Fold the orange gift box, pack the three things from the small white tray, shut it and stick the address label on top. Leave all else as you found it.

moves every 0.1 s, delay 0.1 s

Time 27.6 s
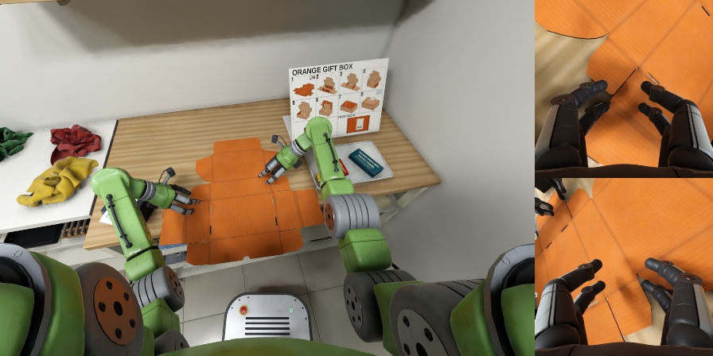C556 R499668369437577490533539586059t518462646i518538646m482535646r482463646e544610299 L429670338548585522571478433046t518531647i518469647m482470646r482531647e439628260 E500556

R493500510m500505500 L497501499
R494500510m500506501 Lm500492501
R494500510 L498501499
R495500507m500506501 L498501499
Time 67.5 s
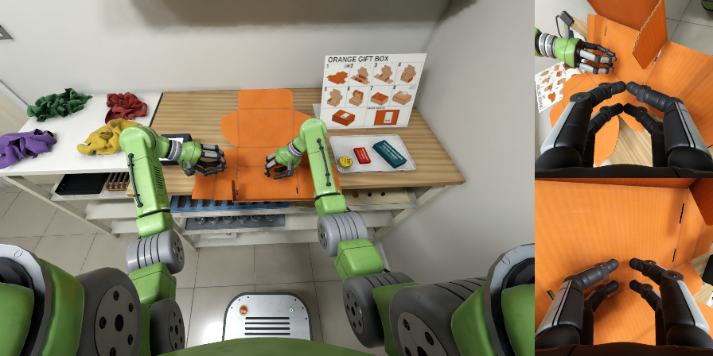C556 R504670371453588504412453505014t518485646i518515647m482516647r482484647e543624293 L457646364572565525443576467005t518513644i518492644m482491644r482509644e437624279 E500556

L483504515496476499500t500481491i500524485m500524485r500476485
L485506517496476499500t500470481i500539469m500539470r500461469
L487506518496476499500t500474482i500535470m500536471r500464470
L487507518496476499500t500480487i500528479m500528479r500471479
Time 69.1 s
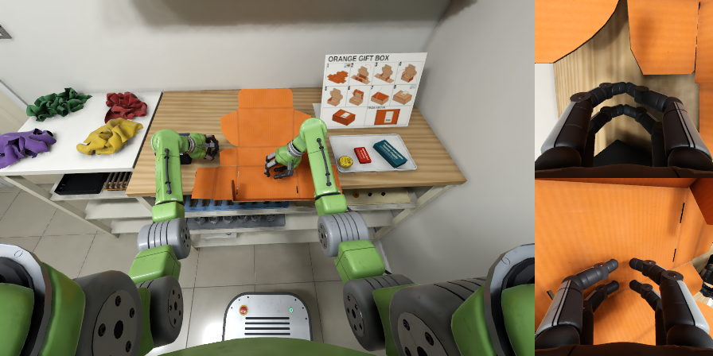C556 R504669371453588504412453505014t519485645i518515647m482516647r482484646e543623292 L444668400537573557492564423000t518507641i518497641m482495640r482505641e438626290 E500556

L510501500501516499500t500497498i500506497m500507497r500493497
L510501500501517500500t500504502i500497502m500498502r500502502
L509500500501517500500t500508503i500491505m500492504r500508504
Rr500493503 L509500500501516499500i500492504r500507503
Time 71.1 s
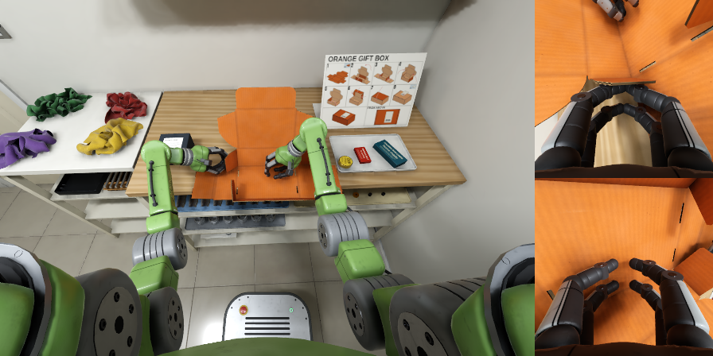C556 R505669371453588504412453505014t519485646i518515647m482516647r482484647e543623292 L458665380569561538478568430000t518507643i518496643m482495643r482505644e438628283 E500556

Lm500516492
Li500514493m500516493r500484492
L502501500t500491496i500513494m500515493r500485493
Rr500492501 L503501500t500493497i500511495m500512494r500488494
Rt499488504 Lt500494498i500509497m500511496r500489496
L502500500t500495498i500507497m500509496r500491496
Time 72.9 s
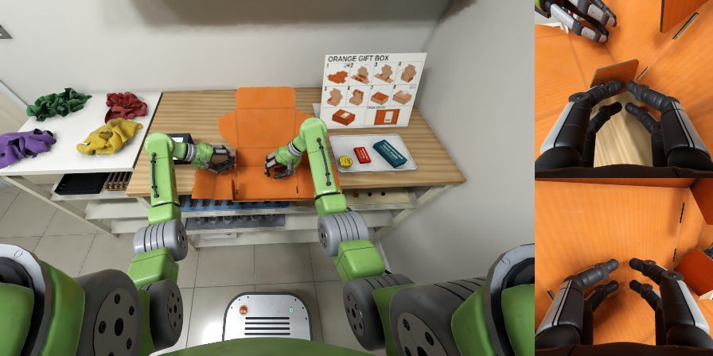C556 R504669371453588504412453506014t518486646i518515647m482516647r482484646e543623292 L462663378572564527454573449004t518510646i518490646m482490647r482510646e438625288 E500556

Li500497501
Rt500489503
Rt500492502r500501500 Li500498501
Rt500493502 Li500499501
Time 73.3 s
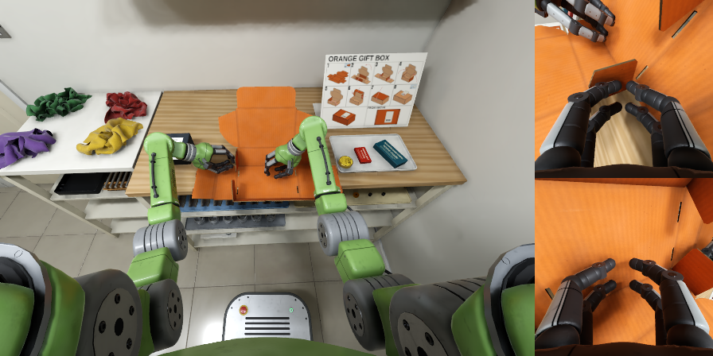C556 R504668371454588504412453506018t519481648i518515647m482516647r482480648e543623292 L462663378572564527454573449005t518510646i518489647m482490647r482510646e438625287 E500556

R502506497t500494502r500502499 L502499499501501501500
R504513496t500495502r500503499 L504498497503506502500
R505517495499499501500 L506496495505511503500i500500501
R503516495t499493503r500501500 L508496495507515503500
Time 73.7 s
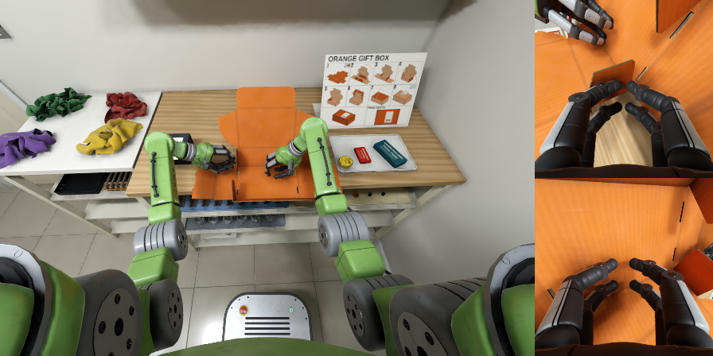C556 R505670371453588504412453505012t519487645i518515647m482516647r482486646e543623292 L463662377573565524449574456005t518510646i518489647m482490647r482510646e438625288 E500556

R500514495498500500500 L509496497508516504500
Rt500487504r500496501 L509496497508517504500
Rr500494502 L509496496508517504500
Rt500485505r500493502 L514499493507514503500i500499499
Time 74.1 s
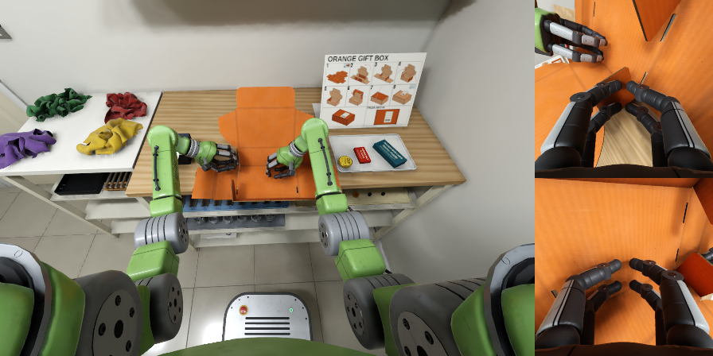C556 R506670371453588504412453505010t518490644i518515647m482516647r482489645e543623292 L467661375574566514437574479004t518510646i518490647m482490647r482510646e438623292 E500556

Rt500484505r500492503 L520503492506510502500
Rt500483505r500491503 L527507491504506501500i500500499
Rt500483506 L530509495502502500500m500498501
Rt500482506r500491504 L531511505501498500500i500501500m500497501
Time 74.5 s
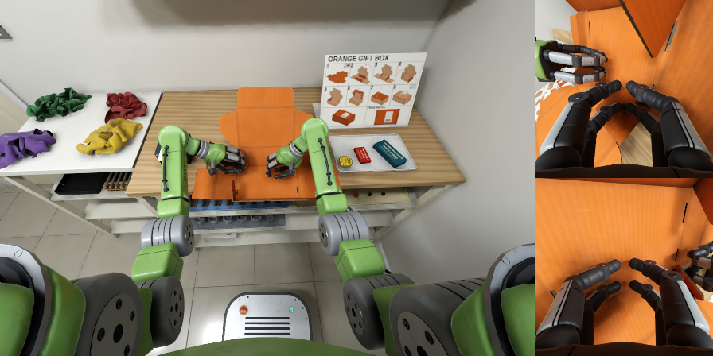C556 R505670371453588504412453505011t518488644i518515647m482516647r482487645e543623293 L477663372573567511434574490005t518510646i518489647m482492646r482510646e442625290 E500556

Rr500490504 L526510513500495500500
Rt500482506 L515506510
Rt500482506r500490504 L505501502500499502500t500504500i500496500m500495500r500505500
Rt500481506r500489504 L502498493499503507500m500496500r500506501
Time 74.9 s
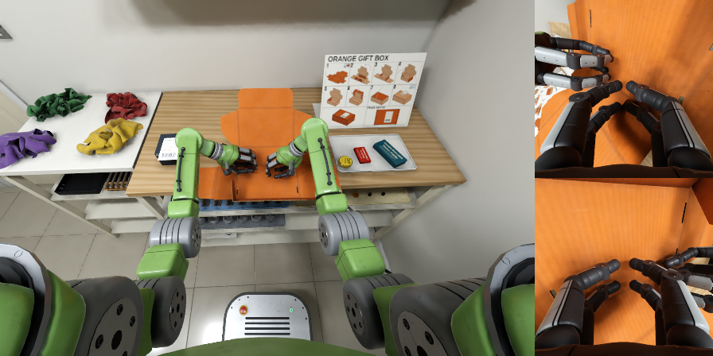C556 R505670371453588504412453505012t518488645i518515647m482516647r482487646e543623293 L484666376572568513433573487005t518511646i518490647m482489647r482510646e445626291 E500556

R502508495t500495504i500495500m500496500r500498502 L503496487498506512500t500504500i500496500r500507501
R510491494499501502500t500501502m500495500r500503501 L504495485498507515500r500505501
R521474491499502505500t500502501i500496499m500496499r500503500 L509497484498506516500t500502500i500498500m500498500r500505501
R528460488501504510500t500517492i500477489m500477489r500524489 L522502480498502517500i500498500
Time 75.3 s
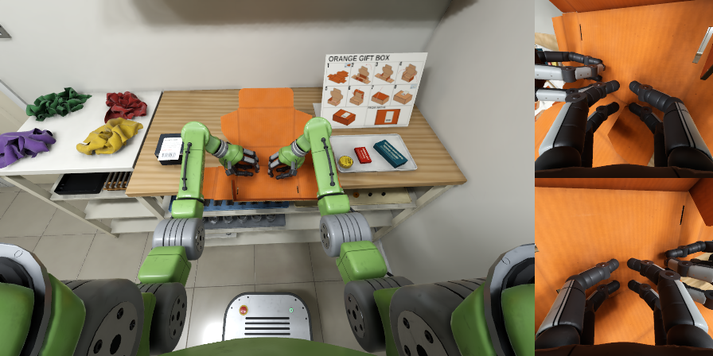C556 R509665368451587504413450507008t518487647i518511647m482512647r482487647e546623289 L486665369558581506419559492013t518515646i518486647m482485647r482517647e450624288 E500556

R533460484502505514500t500528484i500463476m500464477r500538476 L528509479498498515500r500502500
R535462482502505515500t500498501i500503502m500502502r500498502 L519516486499498509500r500499499
R536467482501503515500t500496502i500506503r500495503 L507518495r500497499
R540478483500499515500 L500512500
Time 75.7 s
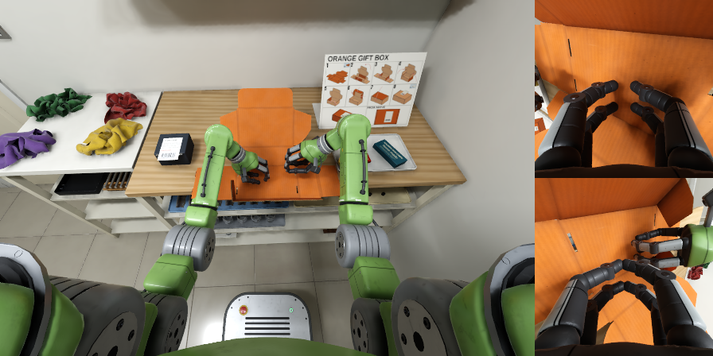C556 R524647362433573511427432510001t518491646i518508646m482508646r482492646e553622283 L493670365546589506412546490012t518512645i518484647m482484647r482514645e454626286 E500556

R545489483500495515500
R549494482501493514500r500499500 Lt500506503r500503502
R548498478503492513500 Lr500505503
R540507470508491508500 Lt500509504r500506503
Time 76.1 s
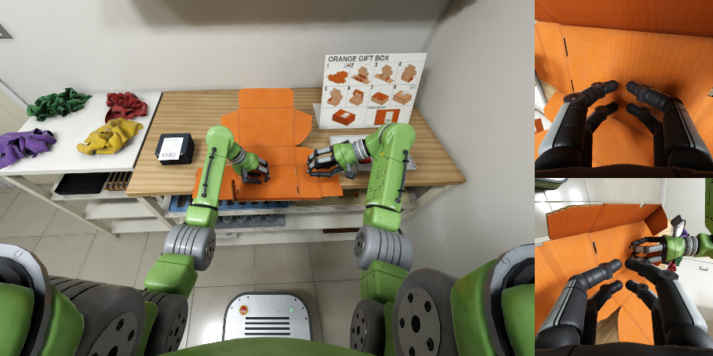C556 R541645355421560506440420503004t518490646i518510646m482510647r482490647e563619280 L493670365546589506412546490010t519510644i518484647m482484647r482512645e454626286 E500556

R531515463512492502500 Lt500510504r500507503
R527519459515492500500e499502469 Lt499511504r500508503e500503500
R524521459515492499500 Lt499512505r500508504
R518526462515492499500 Lt499512505r500509504
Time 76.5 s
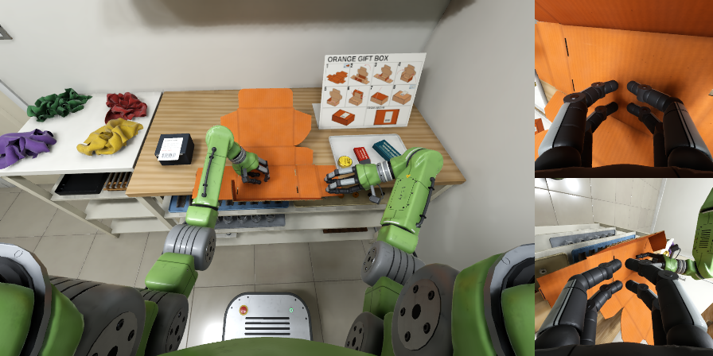C556 R554654337419558510442422477004t518490646i518510646m482510647r482490647e563621268 L493671365546588506412547490012t519512645i518484647m482484647r482513646e454627286 E500556

R512532464515492499500 Lt499513505
R504537466515491498500 Lt499513504r500509503
R498535472512493498500 Lt499514504r500509503
R497522485507496498500 Lt499514504r500509503
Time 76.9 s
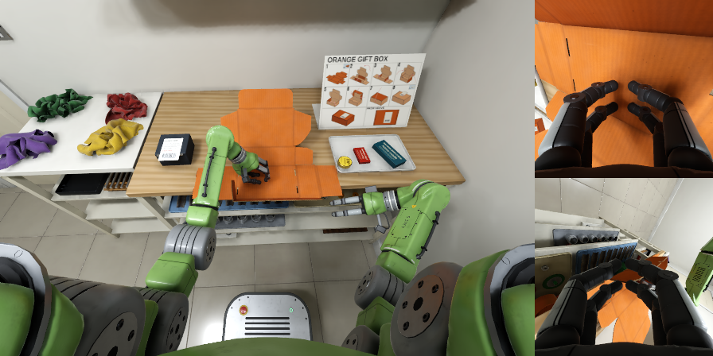C556 R556667325419557513444429458004t518490646i518510647m482510647r482490647e558629258 L493670365546589506412547490013t519513646i518484647m482484647r482514647e454627286 E500556

Lt499515504r500510503
hold
Lt499515504
R499500500 Lt499516504r500510502
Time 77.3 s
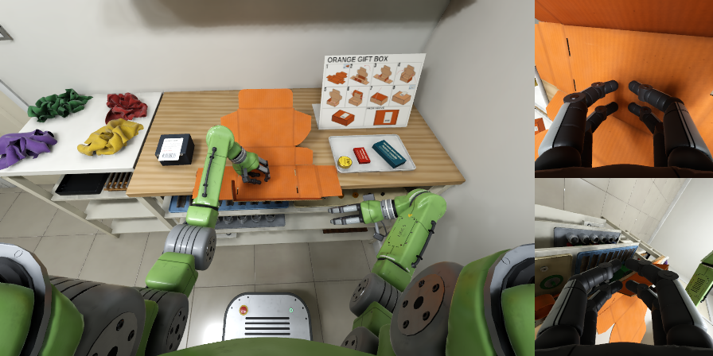C556 R556669324419557513443431455004t518490646i518510647m482510647r482490647e557630257 L493670365546588506412547490014t519514646i518484647m482484647r482515647e454627286 E500556

hold
R490500503500497501500 Lt499516504r500510502
R478499508500493502500e500494507 Lt499516504e499504498
R471499511500491502500e500492510 Lt499517505
R469499511500491502500e499496511 Lr500510503
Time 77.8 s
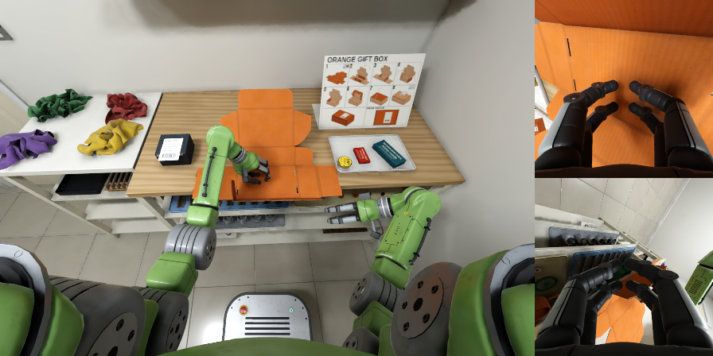C556 R550669326417556508448430452004t518490646i518510647m482510647r482490647e557629259 L493671365546588506412547490015t519515646i518484647m482484647r482516646e454627287 E500556

R477500511500493502500e500500511
R490499513
R499495517
R501490520
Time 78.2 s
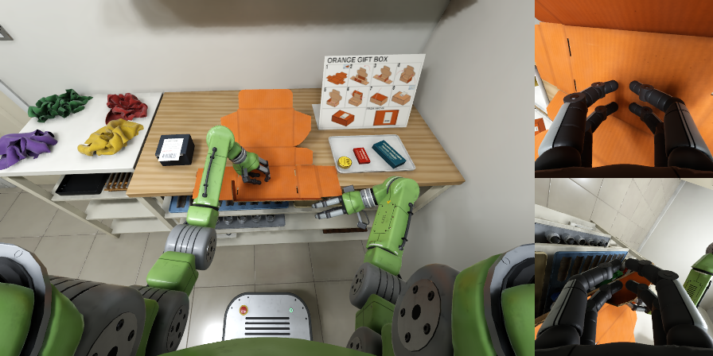C556 R543668331416554501454428448004t518490646i518510647m482510647r482490647e558628264 L493671365546588506412547490015t519515646i518484647m482484647r482516647e454628287 E500556

R499489520497502499500 Lt499516504
R497491518493504498500
R495493515490507497500
R493495512488508497500
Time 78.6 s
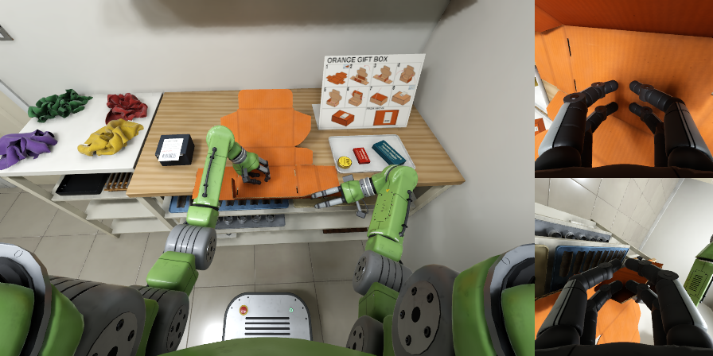C556 R542665338417555500451426455004t518490646i518510647m482510647r482490647e560626270 L493671365546588506412547490015t519515646i518484647m482484647r482516647e454628287 E500556

R493495511486509497500
R492496511486509496500m500501500
R492496511486509496500
R492496511486509496500
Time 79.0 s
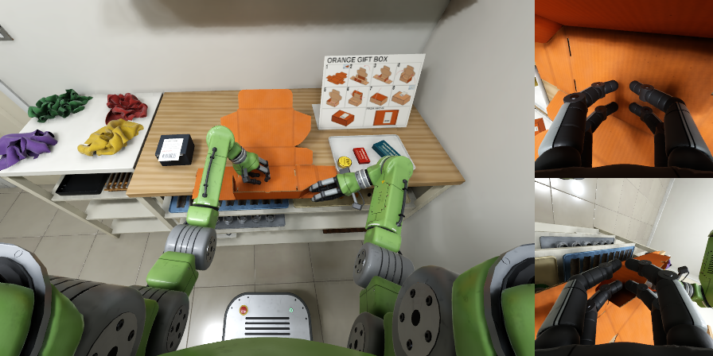C556 R540663343420560499442421480004t518490646i518510647m482508646r482490647e559623274 L493671365546588506412547490015t519515646i518484647m482484647r482516647e454628287 E500556

R487498516489509497500m500503501 Lr500509503
R480501523492508497500 Lt498515504
R475504526495507497500
R473505524496507497500m500503501
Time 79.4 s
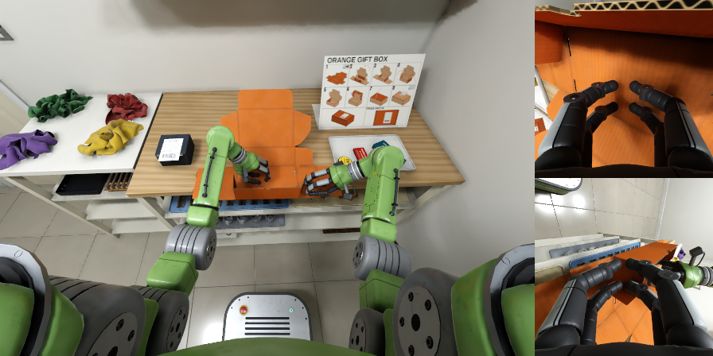C556 R534663351422563499437422496004t518490646i518510647m482509646r482490647e558623279 L493671365546588506412547490015t518515646i518484647m482484647r482516647e454628287 E500556

R470506513497505497500
R465506501499503496500m500500501
R465508490501500497500i500504501m500499500
R469508483501497499500i500504502 Lt499515504
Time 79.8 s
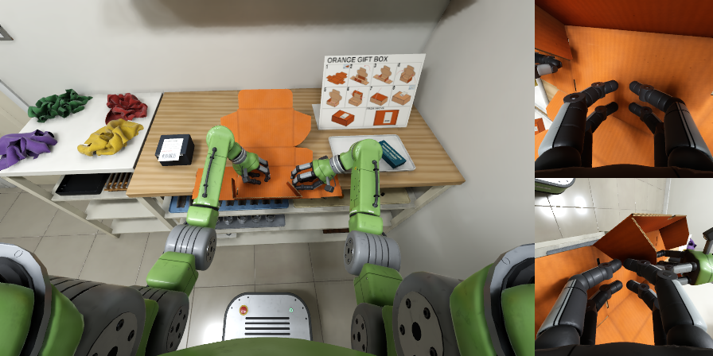C556 R521665355425566501434425502002t518490646i518508646m482511647r482490647e553625277 L493671365546589506412547490014t518515646i518484647m482484647r482516647e454628286 E500556

R479507485500496500500
Ri500500501 Lr500510503
R504495507t501500501i500499500
R514487519i500499499
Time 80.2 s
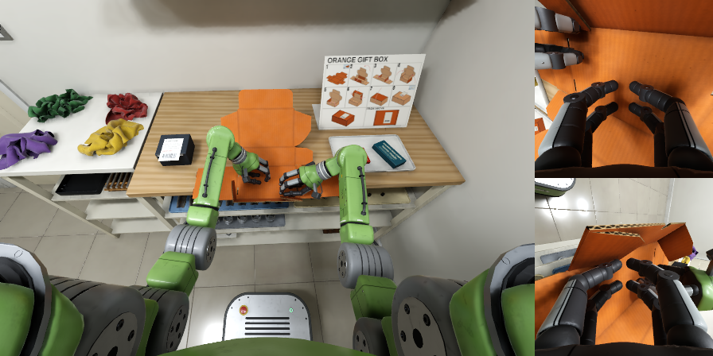C556 R515667350426567498433426499005t518490646i518511648m482510647r482490647e552626276 L493671365546588506412547490014t518515646i518484647m482484647r482515647e454628287 E500556

R519479525i500499499
R520475524
R519471520
R518469517 Lr500511503
